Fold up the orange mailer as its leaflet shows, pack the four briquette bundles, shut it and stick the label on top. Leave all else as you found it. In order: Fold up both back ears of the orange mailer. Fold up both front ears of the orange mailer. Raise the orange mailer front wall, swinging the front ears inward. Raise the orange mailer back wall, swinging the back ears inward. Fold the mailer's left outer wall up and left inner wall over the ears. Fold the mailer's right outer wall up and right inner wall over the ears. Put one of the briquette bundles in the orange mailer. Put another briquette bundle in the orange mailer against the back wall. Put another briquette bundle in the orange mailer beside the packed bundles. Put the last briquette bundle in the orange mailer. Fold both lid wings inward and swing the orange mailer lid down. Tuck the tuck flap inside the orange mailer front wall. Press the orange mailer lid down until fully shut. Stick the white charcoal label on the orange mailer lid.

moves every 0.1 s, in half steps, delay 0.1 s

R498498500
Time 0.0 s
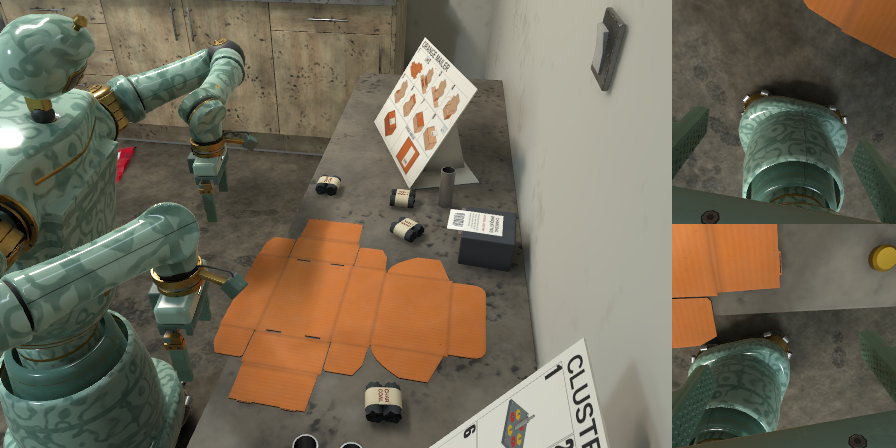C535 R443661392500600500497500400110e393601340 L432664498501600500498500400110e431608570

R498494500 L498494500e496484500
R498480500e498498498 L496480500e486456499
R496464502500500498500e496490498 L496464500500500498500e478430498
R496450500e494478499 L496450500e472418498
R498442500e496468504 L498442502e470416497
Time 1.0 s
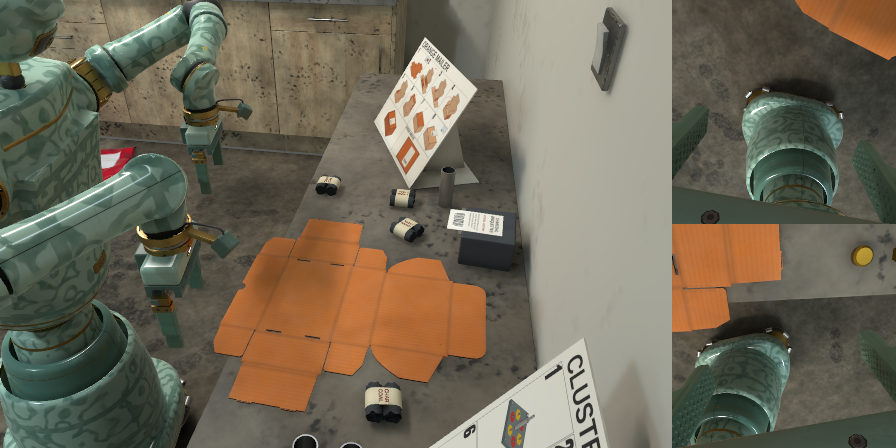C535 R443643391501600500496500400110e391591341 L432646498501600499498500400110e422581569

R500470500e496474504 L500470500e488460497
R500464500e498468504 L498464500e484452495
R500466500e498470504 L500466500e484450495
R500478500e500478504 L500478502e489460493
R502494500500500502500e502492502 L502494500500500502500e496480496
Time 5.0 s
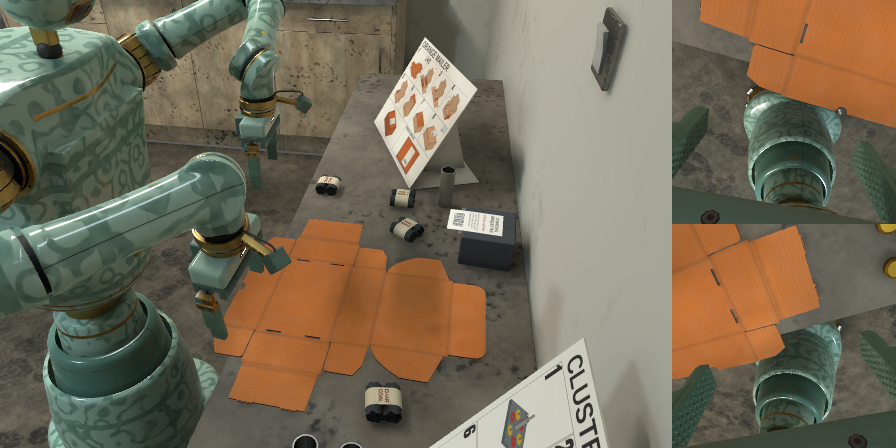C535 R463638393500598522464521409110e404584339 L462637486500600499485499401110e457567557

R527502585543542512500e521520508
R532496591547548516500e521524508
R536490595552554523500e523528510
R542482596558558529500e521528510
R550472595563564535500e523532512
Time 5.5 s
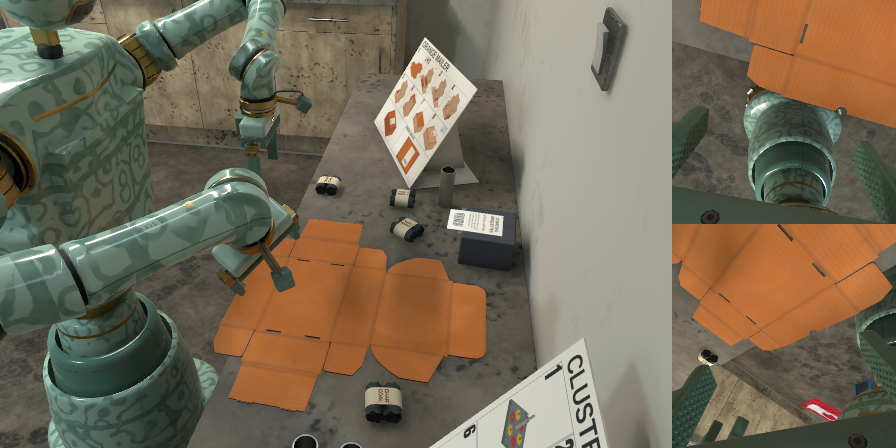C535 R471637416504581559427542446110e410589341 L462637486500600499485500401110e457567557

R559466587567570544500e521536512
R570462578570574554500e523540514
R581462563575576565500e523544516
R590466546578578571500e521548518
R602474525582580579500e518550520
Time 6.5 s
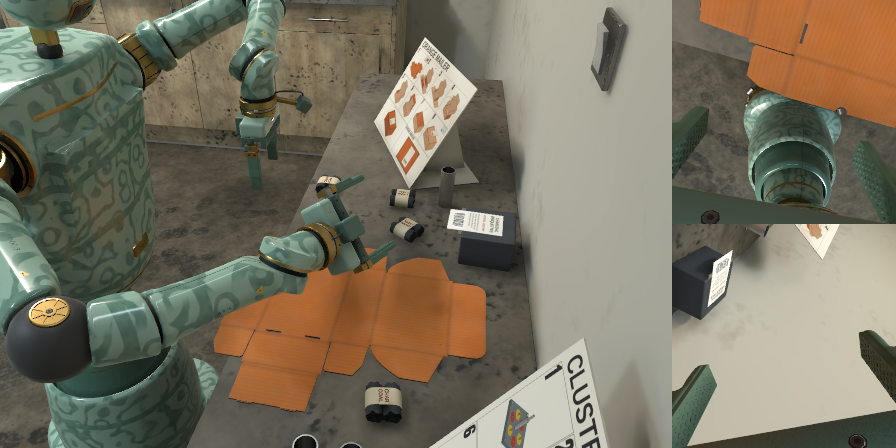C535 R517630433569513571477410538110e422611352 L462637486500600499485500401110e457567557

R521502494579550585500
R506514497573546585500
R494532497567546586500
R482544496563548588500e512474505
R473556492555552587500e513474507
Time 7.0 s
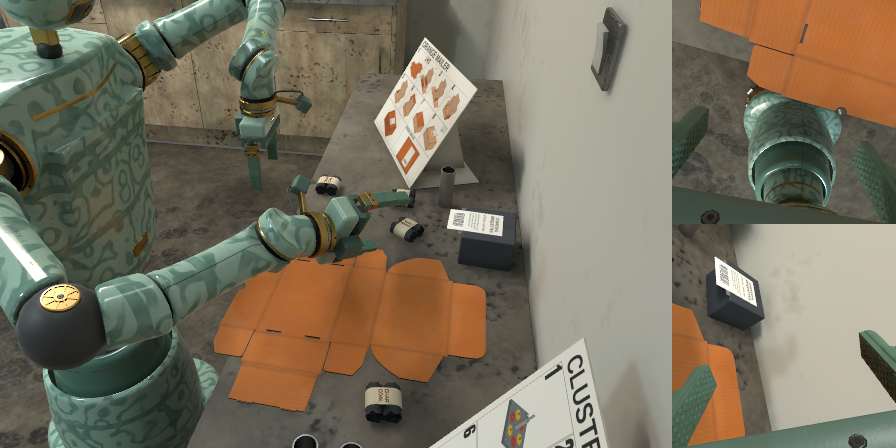C535 R518636432580533550552421469110e424607353 L462637486500600499485500401110e457567557

R478564472547560582500e513482509
R493568443538570575500e511498511
R501568422526574566500e511512513
R495566419519572562500e511516515
R480562426517568558500e509520515
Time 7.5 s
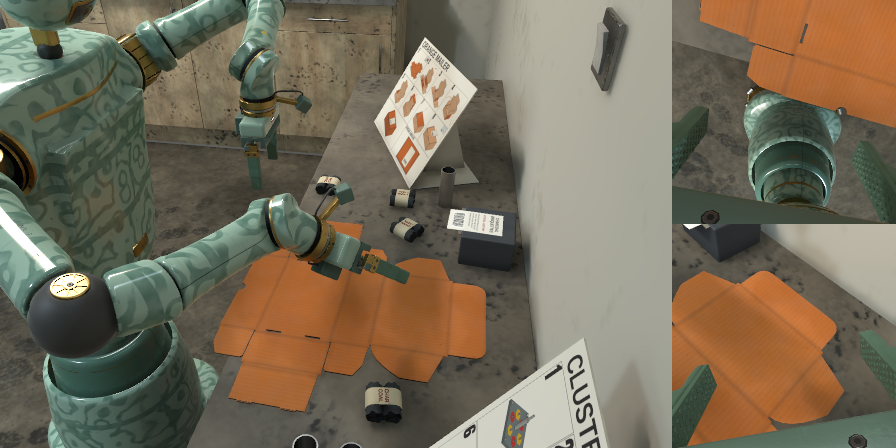C535 R515652419570567523553472420110e427606355 L462637486500600499485500401110e457567557

R467554437515562556500e507522513
R458548446512556551500e507522513
R454542456508548549500e507518513
R451534466506542545500e505516512
R452526472505538541500e503516510
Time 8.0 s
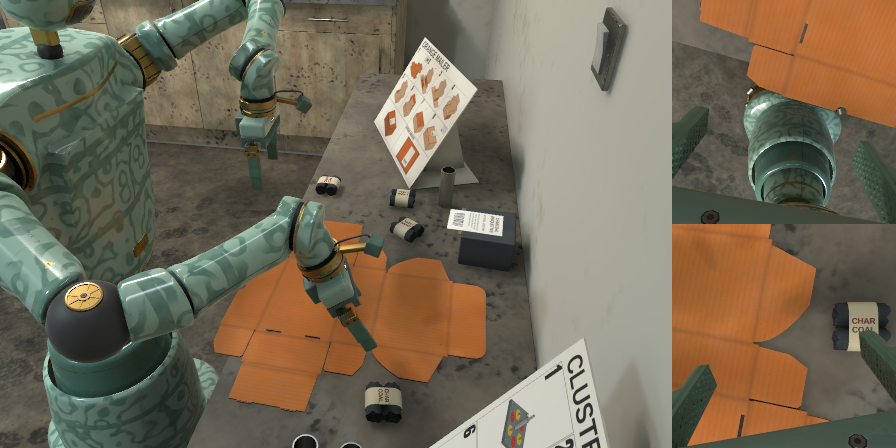C535 R504665404535594502508499400110e428612359 L462637486500600499485499401110e457567557

R456520478505532537500e505516510
R459516482503526532500e503514508
R463512487502522528500e503512508
R467508489500518522500e501510506
R473504492500514518500e501508506
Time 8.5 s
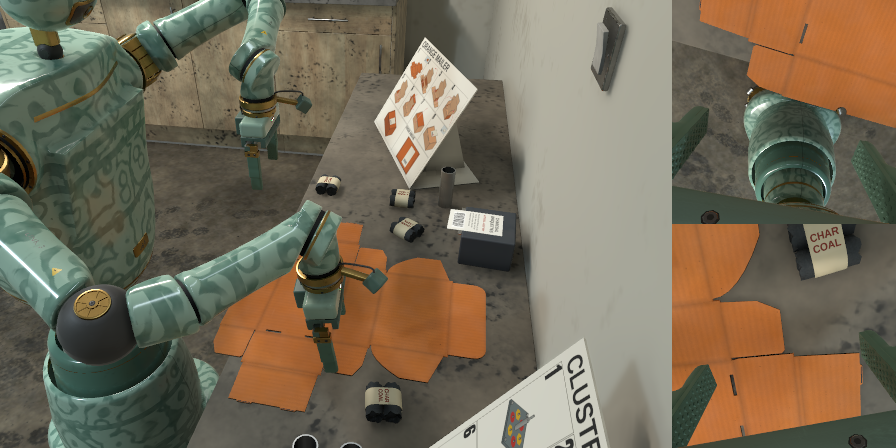C535 R495669400510599500486501401110e429615361 L462637486500600499485499401110e457567557

R478502494501510514500e502506504
R484502497501506510500e502504504
R492502497501504506500e502502502
R496500498500502504500e502500502
hold
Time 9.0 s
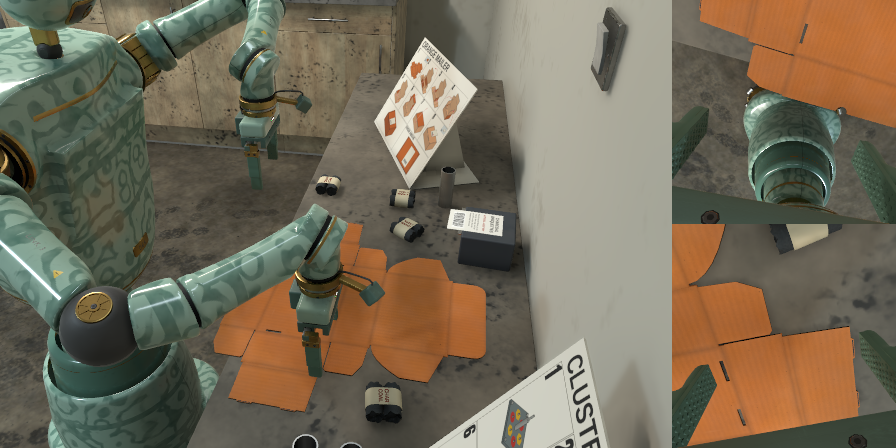C535 R491670399500600500479500402110e429616361 L462637486500600499485499401110e457567557

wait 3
R498498500
hold
hold
R500508500500500500482 L538526505500502500478
R502520498500500500463 L577554511500502500460
R504528498 L599570514500504500475
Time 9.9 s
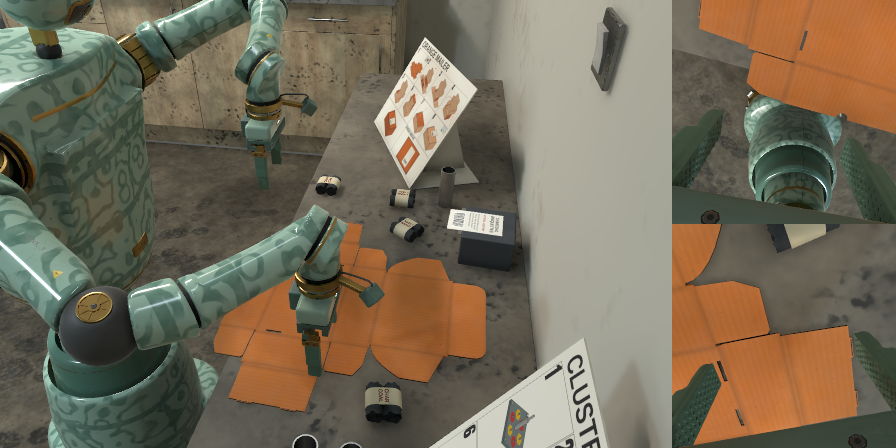C535 R490671399500600500479500402087e429617361 L467641487500600500484500401075e457568557

R504526498500500500482 L601570515500504500472
R502524496 L597568514500504500500
R502524496500500498482 L597568514500504498478
R504526496 L599568514500504498500
R504526498500502500482 L599570514500504498487
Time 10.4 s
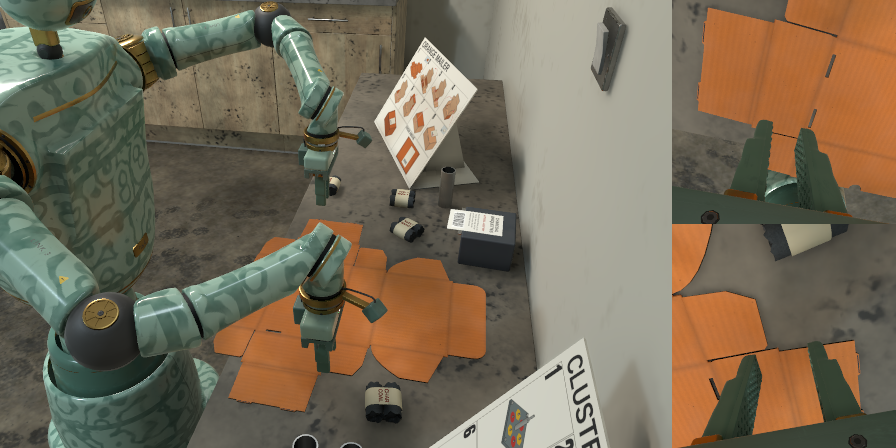C535 R492678398500600500479500402037e429620363 L493659490499600500481500402020e463584554

R504526498 L591574514
R502526496500500500481 L581584511500502498495
R502526496 L560598505
R502522496 L538602499
R502514498 L518568500
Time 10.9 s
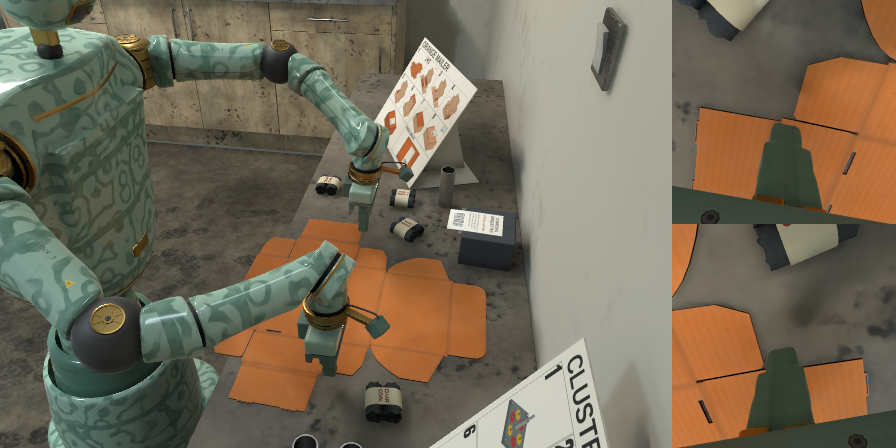C535 R493686397500600500478500402000e429624365 L513681493499600500479500402000e466601544

R500504500 L506526499
hold
hold
hold
hold
L507486511
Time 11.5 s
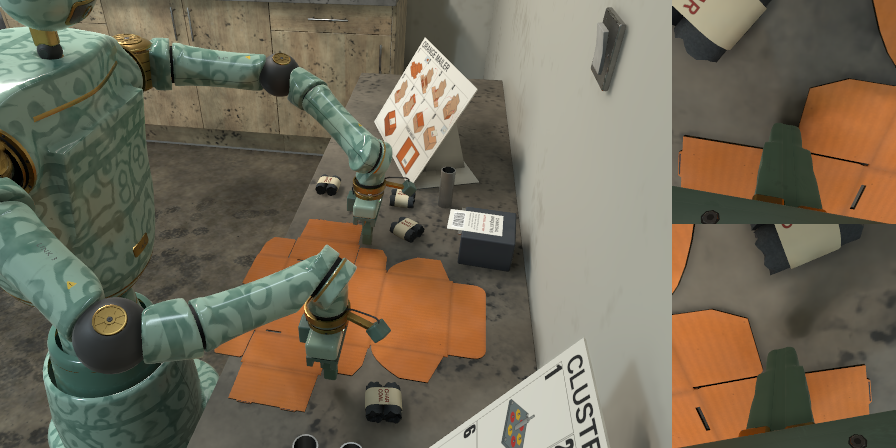C535 R493687397500600500479500402000e429625365 L514687493500600500479500402000e466607540

R498502502 L513480517
R499518506 L509502509
R501536510 L500532496
R503534510 L497534490
R501520508 L497520492
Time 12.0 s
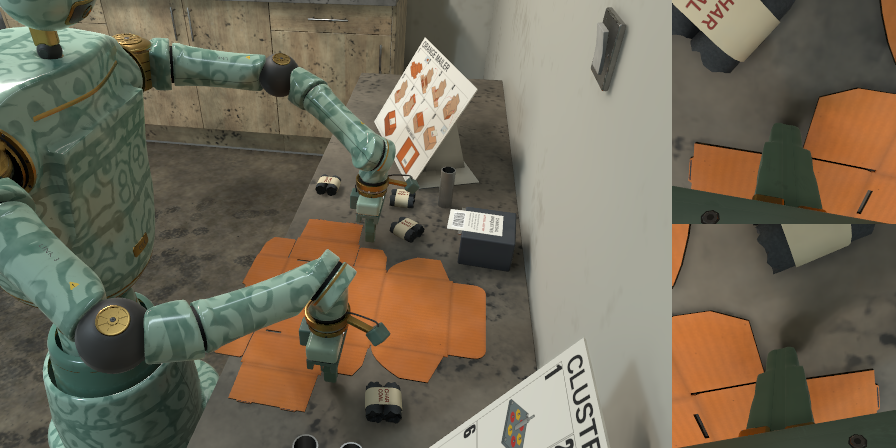C535 R493692398500600500479500402000e429627368 L516689494500600500479500402000e466609539

R501508512 L497506490
R502506518 L495506484
R502500518 L495500484
R503492512 L495490488
R501478508 L497476492
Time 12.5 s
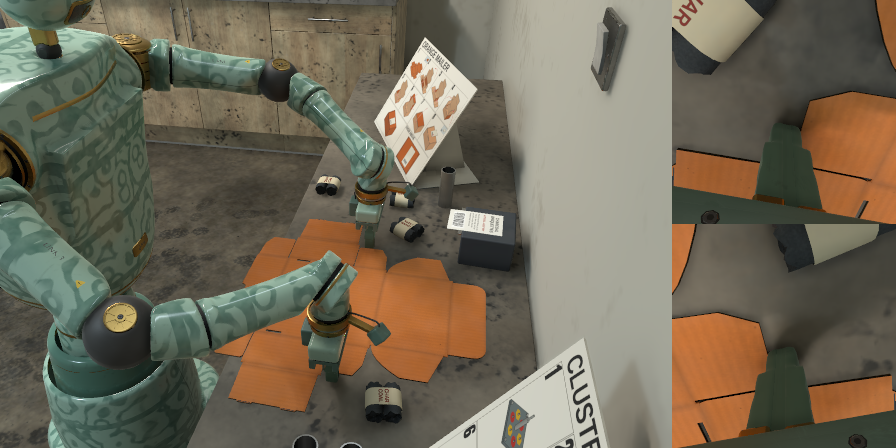C535 R493692400500600499479499402000e430627369 L516690492500600500479500402000e466610538

R501464512 L495464488
R500458518 L493460483e504472498
R502464518 L496464482
R500482504 L498480496
R495502486 L501504514
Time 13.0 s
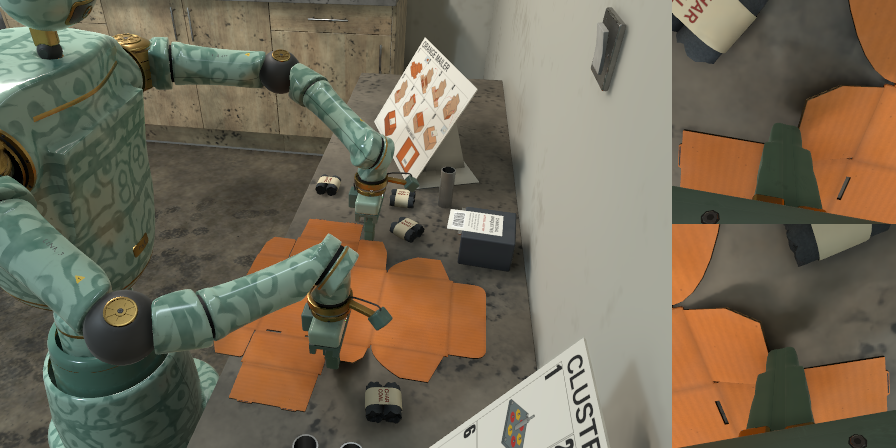C535 R494685402500600499478499402000e431624368 L515682490500600501479501402000e467604538

R494532477 L504534522
R497550484 L503550516
R500540500 L498538500
R503510512 L497510488
R502480518 L495480484
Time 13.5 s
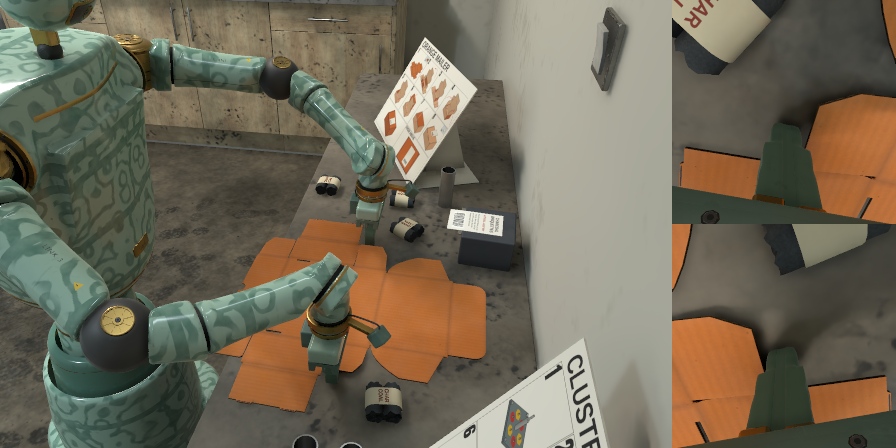C535 R493692399500600500479500402000e430627369 L516689492500600500479500402000e466609538

R502462518 L496462482
R503450532 L493450469
R506448547 L488448455
R511458565 L485460437
R513476577 L482476424
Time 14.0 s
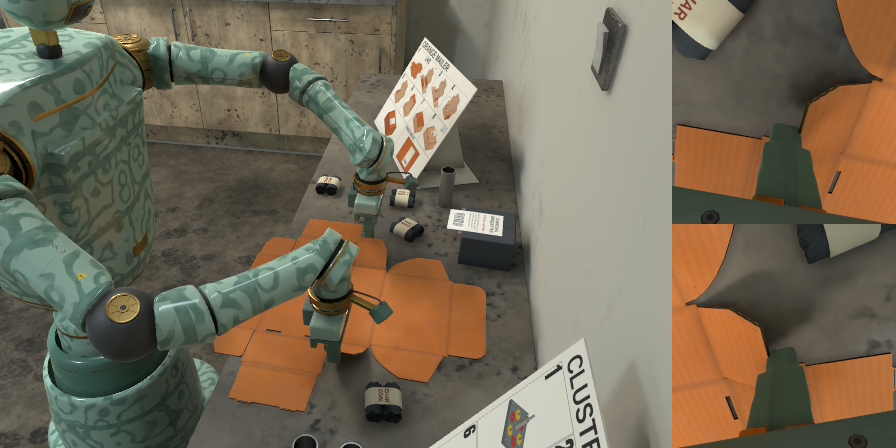C535 R495681406500600499478499402000e434622371 L514678486500600501479501402000e467603535

R516502574 L484502428
R515518563 L485518437e499508446
R510530553 L486532447
R508536545 L488536455
R507540531 L493540469
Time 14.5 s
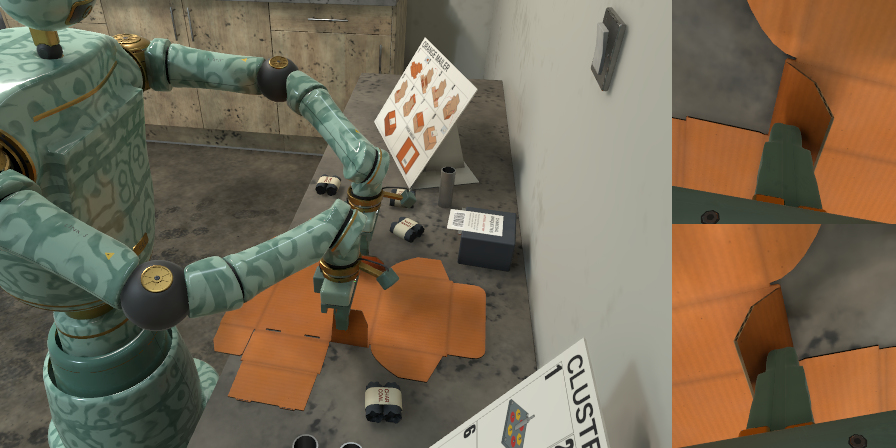C535 R498684422500600500478500402000e439623382 L511681470500600500479500402000e467604523

R504536520 L496536482
R501524510 L497524492
R500508502 L498508498
R495480490 L501482510
R492456473 L504456526
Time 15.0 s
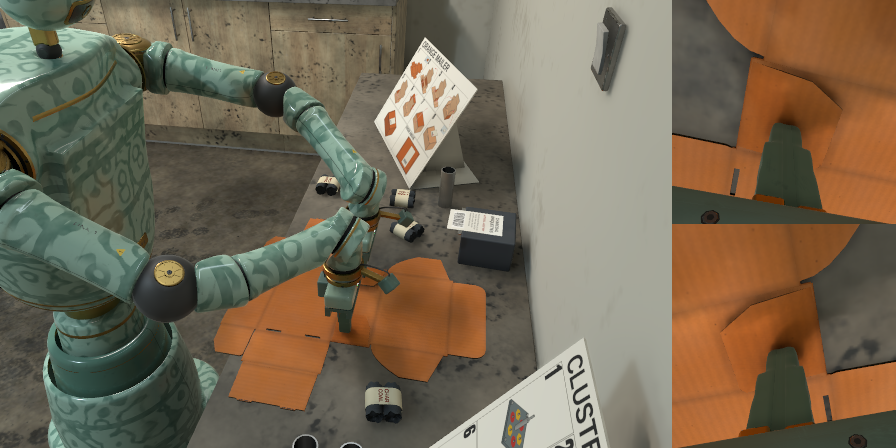C535 R499690426500600500479500402000e439626388 L510687466500600500479500402000e466609518

R488448453 L510446549
R481460440 L509458563
R462480431 L495482578
R439498433 L473496586e496478594
R416508451 L445506580
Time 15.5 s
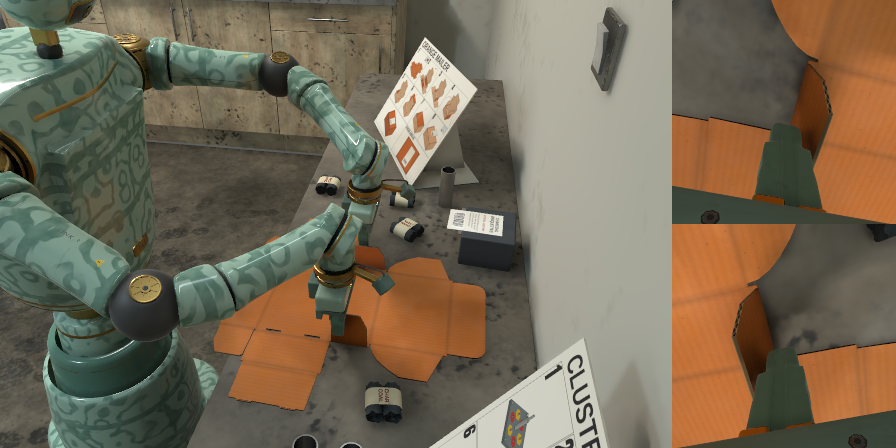C535 R495681414501600500478500402000e435623374 L511679478500600500479500402000e467603532

R404510472 L426506566
R399512487 L413510553
R398514495 L410510547
R398512499 L408512542
R396514501 L406512542
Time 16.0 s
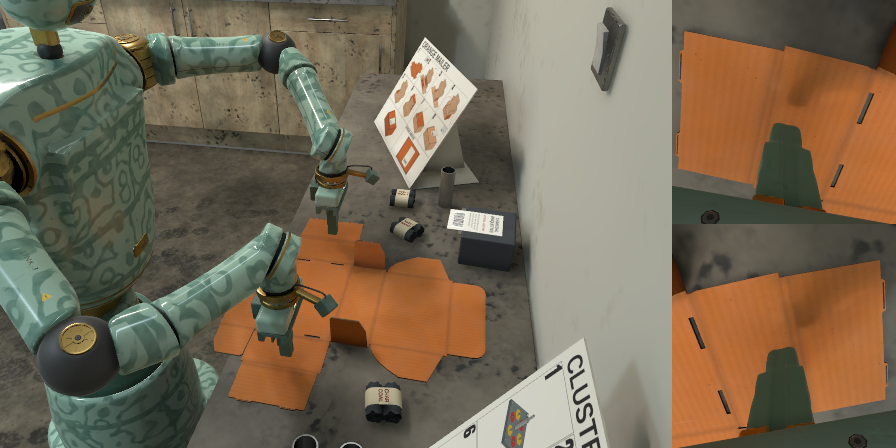C535 R472684407501600500479500402000e420625356 L493681495500600500479500402000e463599555

R396514501 L406512542
R404514500 L412510541
R438508501 L444506525
R476502502
hold
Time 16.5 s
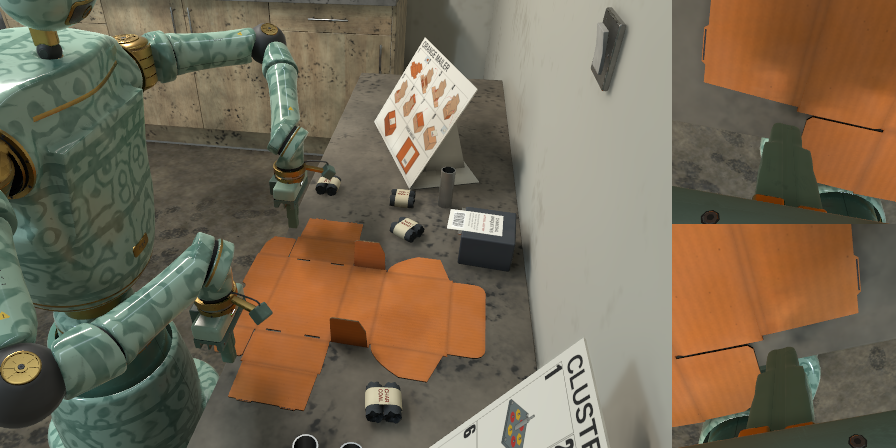C535 R448686407501600500479500402000e408625347 L471684505500600500479500402000e457599569

R500500500500500502500 L500500500
hold
R498502502 L498502500
R499520510500502500500 L496522500500502500500
R501534516500504500500 L494542499
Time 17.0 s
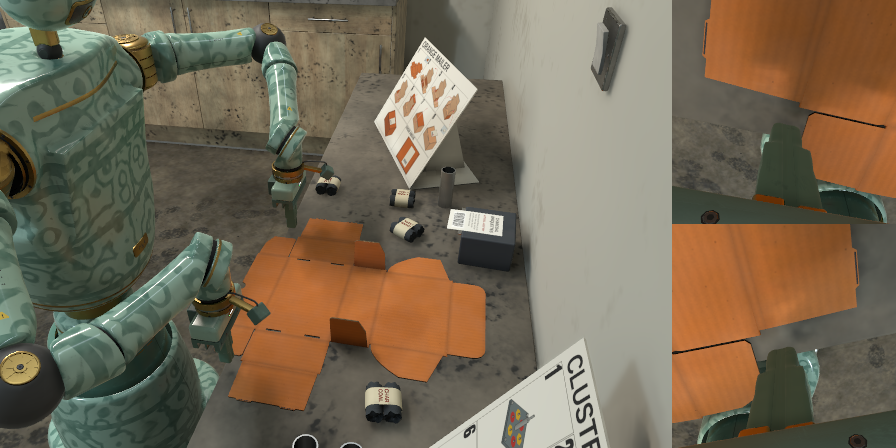C535 R448687407500600500478500402000e408625347 L471684505500600500479500402000e457599569

R503530516 L494538497500502500500
R501516512 L497520494
R501508512 L497508488
R503506516 L495506484
R503500516 L495500484
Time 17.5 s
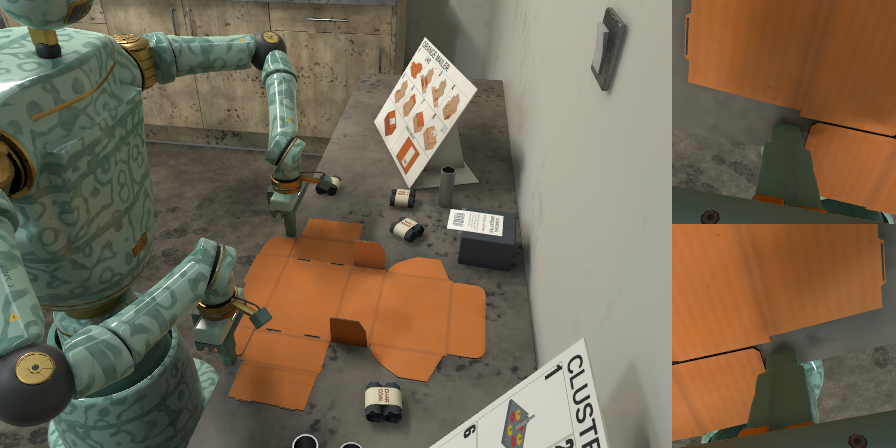C535 R448692410500600499477499403000e411629350 L470690504500600501478501403000e458603566

R503492512 L497492490
R503478508502500500500 L499478492
R501464510e506490501 L497464488
R501460516 L496460482
R501464516 L495464484
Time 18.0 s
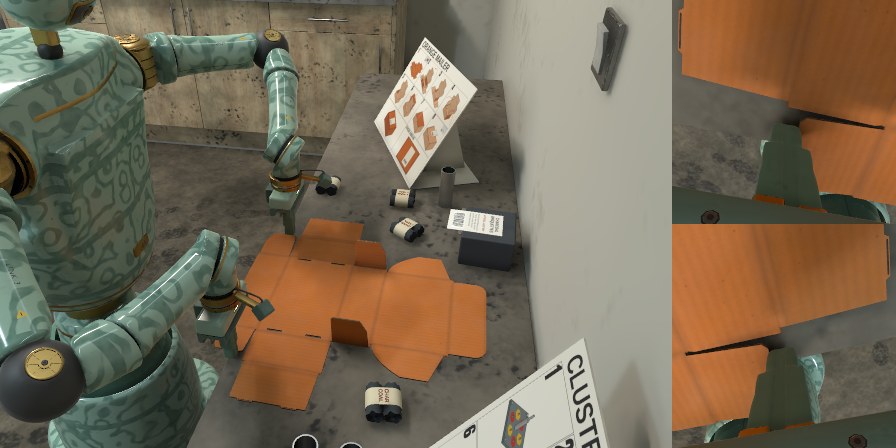C535 R449688412500600499477499403000e412627351 L470686502500600501478501403000e458601566

R500482502 L498482498
R495504486 L503504516
R494532479 L504532522
R497550486 L503548514
R500540500 L498538500
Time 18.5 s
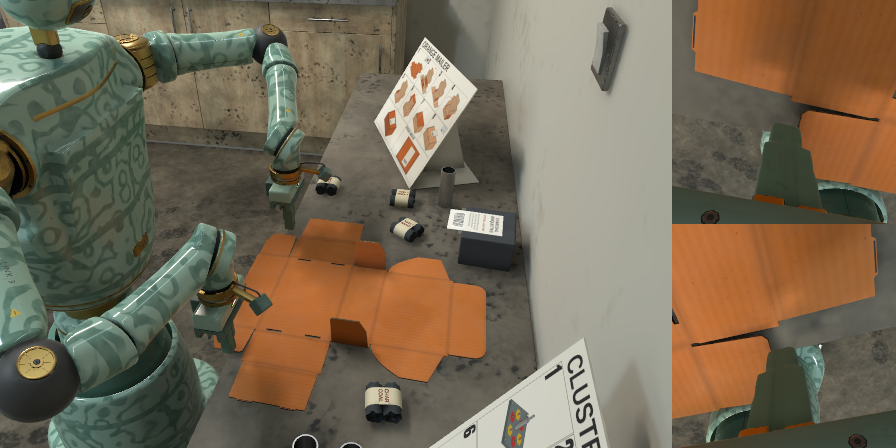C535 R448686411500600500477500403000e411626350 L470685503500600500477500403000e457600568

R503512512 L495512488e507502487
R503480516 L495482484
R502464518 L496462482
R505450531 L493450469
R508448545 L490448455
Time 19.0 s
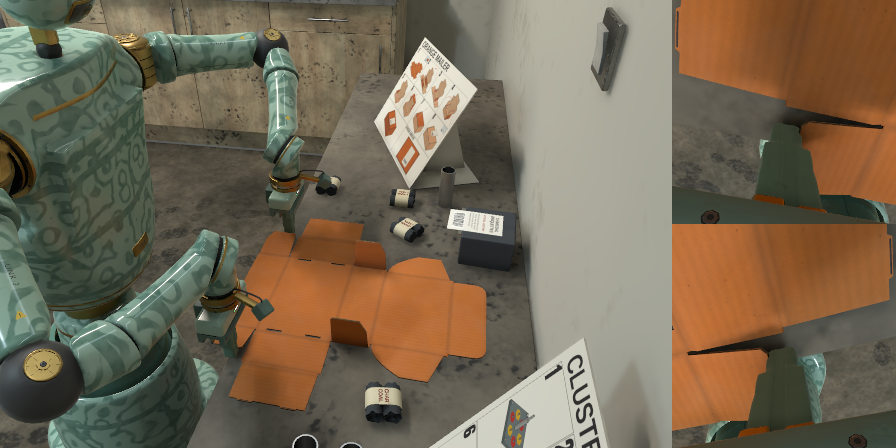C535 R449688412500600499477499403000e412628351 L470686502500600501478501403000e458600565

R513458563 L485458437
R516476574 L482476426
R518500572 L484502428
R515516563 L485518437
R510530553e522532548 L484530446
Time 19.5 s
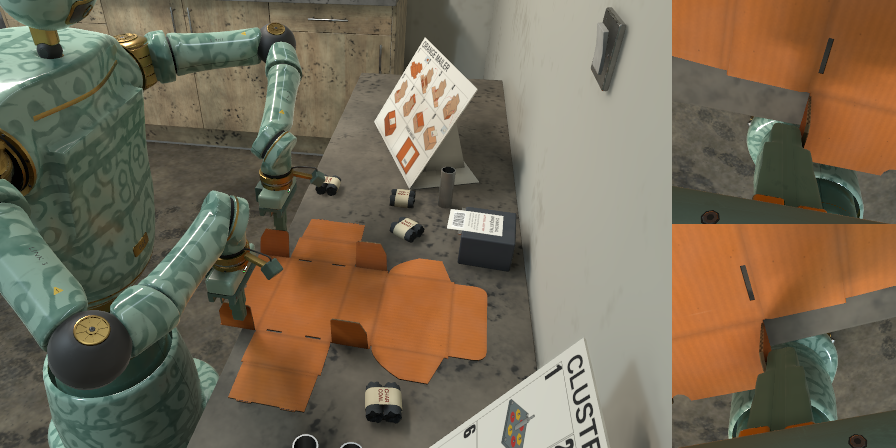C535 R453680429500600500477500403000e427626364 L466679485500600501478500403000e465596550

R508538543 L488536457
R507538531 L492540471
R504536518 L496536482
R503526510 L497526492
R500510502 L498508498
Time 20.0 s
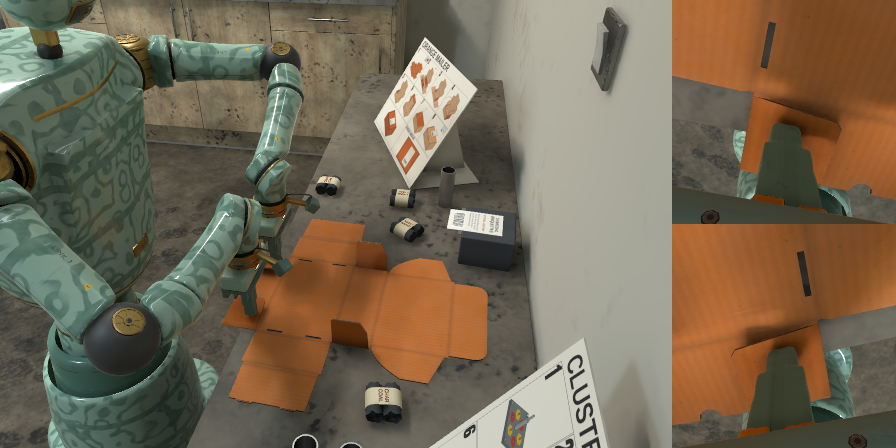C535 R455690437500600500477500403000e428632371 L464688476500600500478500403000e466603542

R497480490 L501480512
R492456473 L506456527
R488448453 L510448547
R483458442500494500510 L511456557500506500510
R486466455500464500500 L506454547500534500500
